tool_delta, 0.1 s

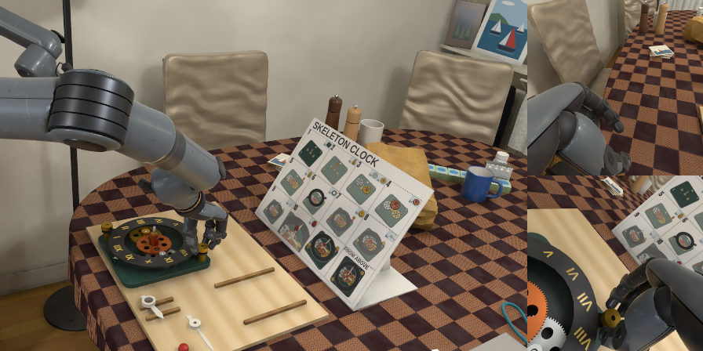R -60 670 987, 2 100 -1, 63 0 78, 22, tips 17 27 123, 25 65 125, 6 65 124, -13 40 66. L -366 561 1308, 45 84 -29, -40 -10 -91, 13, tips 16 -26 123, 25 -67 125, 6 -43 74, -13 -40 67. Base. Camera 736, 5 44 90, 99 -11 0

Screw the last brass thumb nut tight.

R500500500500500503493t500502500i500497500m500495500r500500500 L500500500500500500501t500500500i499500500m500500500r500500500 B500500500
